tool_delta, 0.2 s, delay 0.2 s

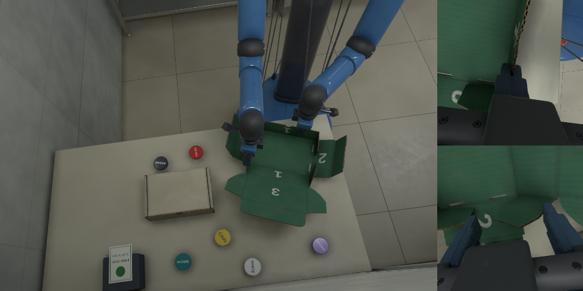R 42 1075 433, 0 100 -1, -25 -1 -97, 86. L 240 1095 526, 0 100 -3, 25 3 97, 2. Base. Camera 1159, -6 92 39, 100 7 0

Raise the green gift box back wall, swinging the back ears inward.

R500467499503500500494 L500501507499501499498 B500500500
